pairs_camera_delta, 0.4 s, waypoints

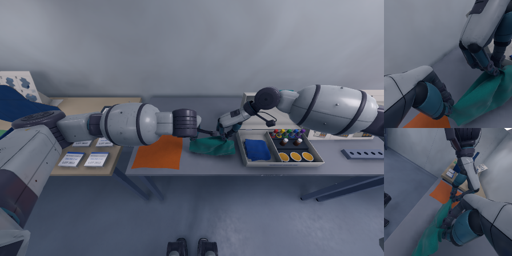R 169 38 645, 0 64 77, -100 -6 5, 0, tips 23 51 153, 36 65 155, 6 61 155. L 12 41 651, 0 64 77, -13 76 -63, 0, tips 18 -48 154, 29 -61 154, 6 -61 155. Base. Head 0 50. Camera 671, 0 -64 -77

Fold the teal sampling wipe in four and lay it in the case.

R: position x=+2 y=+42 z=+4 rotation rx=-0.1 ry=+0.1 rz=-0.1 grip=+1 thumb thumb_x=+1 thumb_y=+29 thumb_z=-13 index index_x=-7 index_y=-19 index_z=-9 middle middle_x=+1 middle_y=-9 middle_z=-5 | L: position x=+0 y=+42 z=+4 rotation rx=-0.1 ry=-0.1 rz=+0.2 grip=+1 thumb thumb_x=+7 thumb_y=-32 thumb_z=-13 index index_x=-1 index_y=+20 index_z=-9 middle middle_x=+0 middle_y=+11 middle_z=-5 | base forward=+0 left=+0 turn_left=+0.0 | head pan=-0.1 tilt=+0.0
